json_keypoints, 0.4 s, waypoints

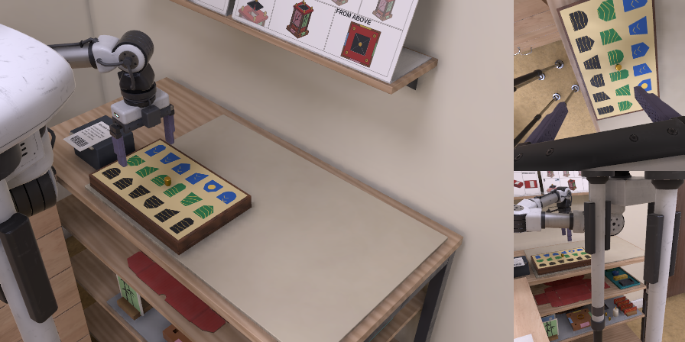R 567 27 986, 0 -1 -100, 97 -25 0, 110. Base. Camera -192 -720 1722, 68 42 -61, 53 -85 1
{"arm": {"points": [567.6, 27.2, 1106.1, 504.7, 43.0, 986.1, 630.2, 10.2, 986.1]}, "base": [0.0, 0.0, 0.000]}

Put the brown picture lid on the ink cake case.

{"done": true}
